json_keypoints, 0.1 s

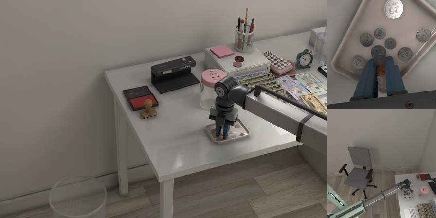R 349 847 16, 2 0 -100, -2 -100 0, 18. Camera -1183 415 1353, 72 32 -61, 41 -91 1
{"arm": {"points": [346.6, 847.3, 136.2, 349.8, 866.2, 16.3, 348.9, 828.2, 16.3]}}

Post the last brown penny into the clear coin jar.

{"arm": {"points": [346.4, 847.2, 144.2, 350.6, 865.6, 24.3, 349.8, 829.5, 24.2]}}
